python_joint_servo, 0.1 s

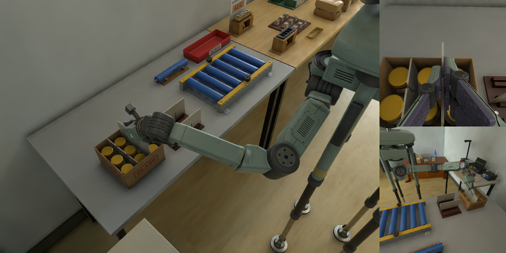R joints -99 82 67 76 78 64 31, 688 536 143, 79 -4 -61, -4 -100 1, 2. Torso joints 598. Base. Camera 66 881 880, 46 -49 -74, -76 -65 -4
arm.servo_j([-1.721, 1.428, 1.171, 1.324, 1.367, 1.109, 0.534])
arm.gripper.move(0.002)
torso.move(0.598)
base.move(0.000, 0.000, 0.000)

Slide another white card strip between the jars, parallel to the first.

arm.servo_j([-1.735, 1.391, 1.200, 1.349, 1.399, 1.070, 0.526])
arm.gripper.move(0.000)
